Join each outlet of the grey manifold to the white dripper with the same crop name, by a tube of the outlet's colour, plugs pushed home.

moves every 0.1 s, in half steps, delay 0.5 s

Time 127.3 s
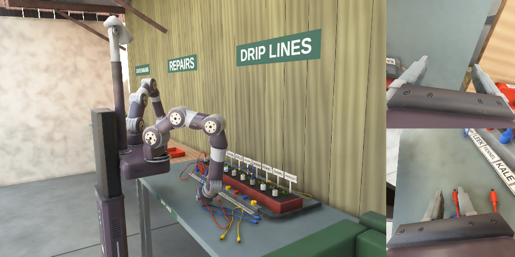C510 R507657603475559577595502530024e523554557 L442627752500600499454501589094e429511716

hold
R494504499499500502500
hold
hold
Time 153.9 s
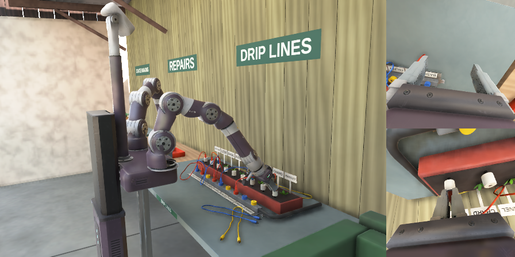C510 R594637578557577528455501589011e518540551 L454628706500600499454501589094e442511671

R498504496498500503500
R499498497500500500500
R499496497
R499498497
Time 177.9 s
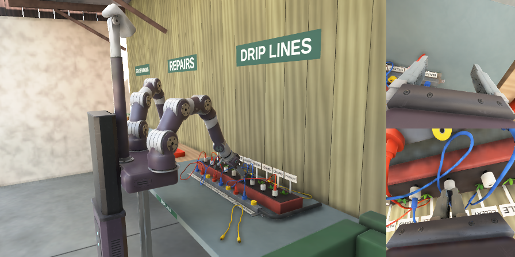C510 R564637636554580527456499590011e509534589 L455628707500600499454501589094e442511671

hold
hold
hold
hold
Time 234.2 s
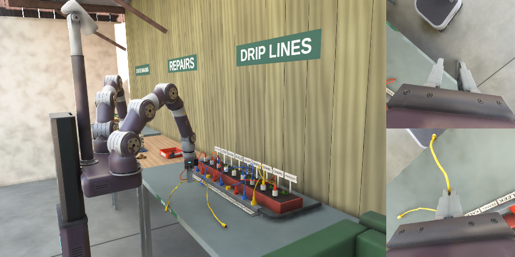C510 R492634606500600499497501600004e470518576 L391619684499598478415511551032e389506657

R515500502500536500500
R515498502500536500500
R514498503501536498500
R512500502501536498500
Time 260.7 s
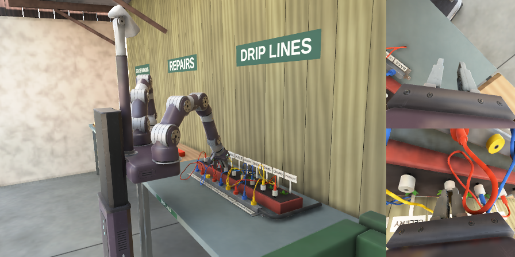C510 R545637674532582548417499556011e506532613 L429619715499598478415511551032e427505688

hold
hold
hold
hold
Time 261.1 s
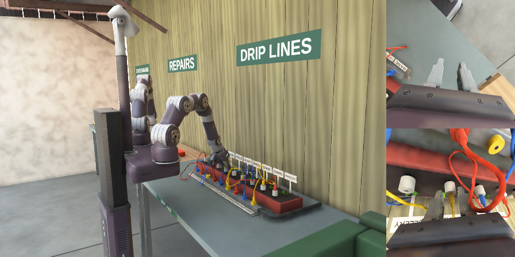C510 R545637674532582548417499556032e507532613 L429619715499598478415511551032e427505688

R494468487500504504500 L505494499501490498500
R489438475498510508500 L514490499504478498500
R484422456496514511500 L531486499504472498500
R480416442495514513500 L551482499505468496500
R480420431495514513500e481414452 L571478504506466494500e510496490
R479428419494516515500 L586474507506466494500
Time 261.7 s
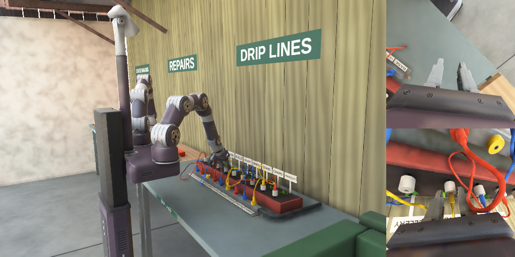C510 R545637673531582547417499556032e506532613 L429619715500598478414511551032e427505688

R480438410494516515500 L595474508505468496500
R481446404495514513500 L597474507503470495500
R480452399495514513500 L599472508503472495500
R482460395495514513500 L600474511504472493500
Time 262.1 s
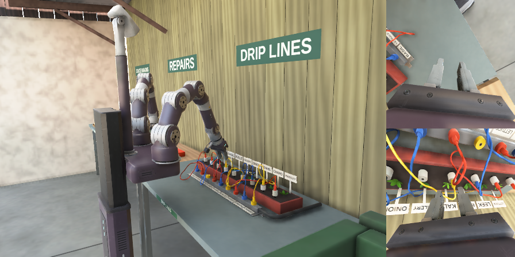C510 R541619664529586542424494564032e502517605 L438616716506598482405512530032e429503686

R483466393495514513500 L601476509504472493500
R484472392493514512500 L601474509505474496500
R485476390493514512500 L598476510505474496500
R486480388495512513500 L600478511504472493500
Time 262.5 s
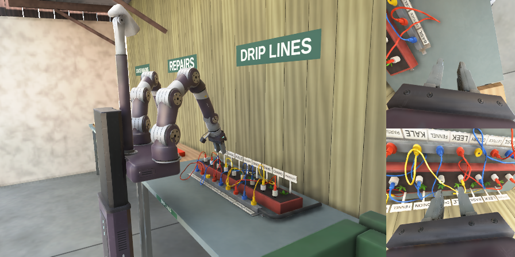C510 R537606645525590536432489573032e496502591 L459611718512598487401513507032e437501682

R487484389496512511500 L600478511504470493500
R488488387494514510500 L598478510506470494500
R488492387493514512500 L594482510506468494500
R490496388493514512500 L586486510504466493500
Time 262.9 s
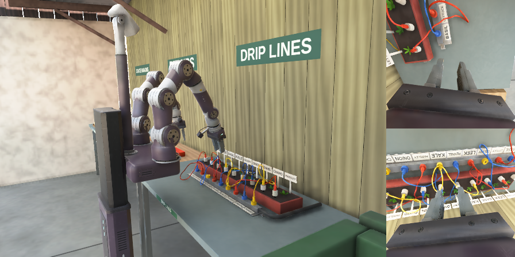C510 R533599622520593531442486580032e489494575 L481606721516598493402515487032e445501680

R493500388493514512500 L573490509504466493500
R494502386493512512500 L556494507506468494500
R494506386493512512500 L535498504506474494500
R494510386493514512500 L515502502505480496500
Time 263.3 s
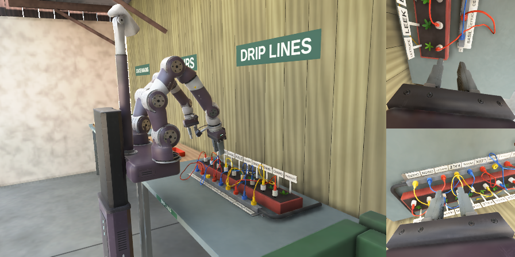C510 R531596598515595527451483586032e480491563 L502602723520598500408519465032e455503679

R495514389490516513500 L504502500501488498500
R496518390490516513500
R501522390492516514500
R503528391492516514500
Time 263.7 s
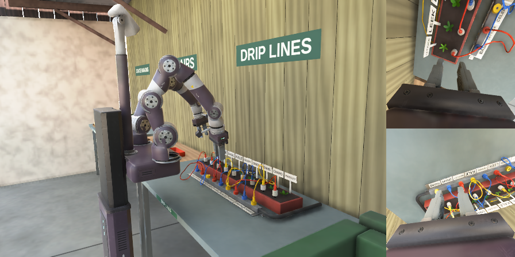C510 R530596574508597523461482590032e477490558 L517600726522597509420523444032e462507679

R503534394491518516500
R503542398490520517500
R504556408489522519500
R504564421490524522500
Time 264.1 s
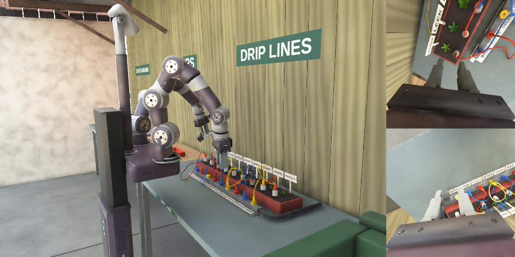C510 R530599550501598518473483595032e484491554 L518601726522597511425524439032e463507678

R502560448490520517500
R501548475490516513500
R499526490
hold
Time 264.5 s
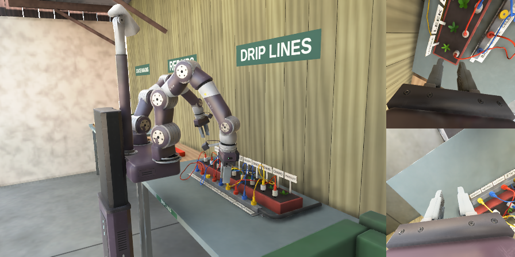C510 R531608528491599514489485598032e497496542 L518601726522597511425524439032e463507678

R496500500500500500500
R497498501
hold
hold
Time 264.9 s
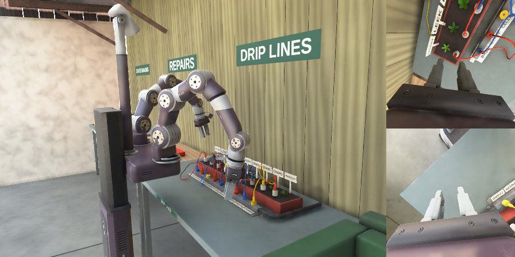C510 R532620518480597511505490599032e509506533 L519601726522597511425524439032e463507678

hold
R497498501 L496500500
R496498502 L495500501
hold
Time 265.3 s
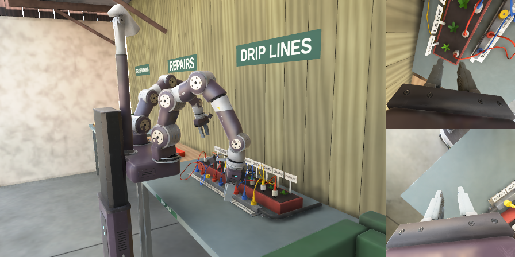C510 R532620518480597511505490599032e510507532 L518601726522597511425524439032e463507678

hold
hold
B503500500
B513500500
B527499500
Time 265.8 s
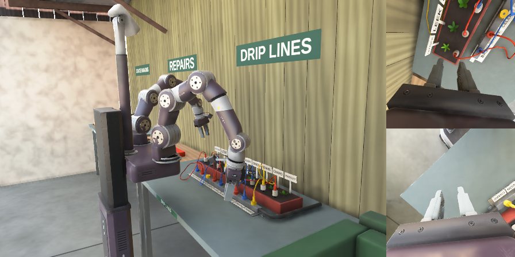C510 R532620519480597511505490599032e510507532 L518601726522597511425524439032e463507678

B539498500
B548498500
B553499500
B554499500
B551498500
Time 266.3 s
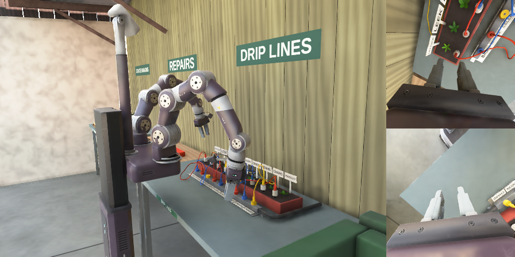C510 R533620519481597511505490599032e512507533 L519600726523597511425525439032e465507680

B544498500
B533499500
B520500500
hold
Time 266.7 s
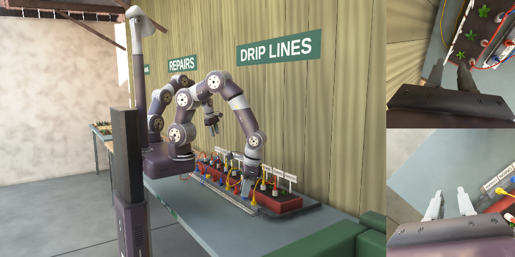C510 R552620529480597511505490599032e530507542 L539601736522597511425524439032e483507689

hold
hold
hold
hold
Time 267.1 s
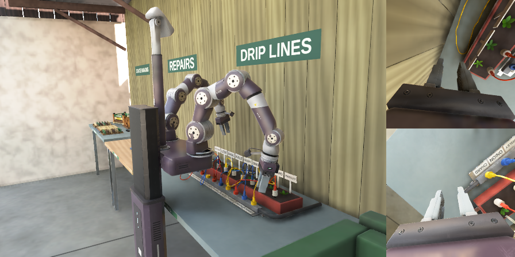C510 R570620538480597511505490599032e547507551 L557601745522597511425524439032e501507697

hold
hold
hold
L497514501499500502500
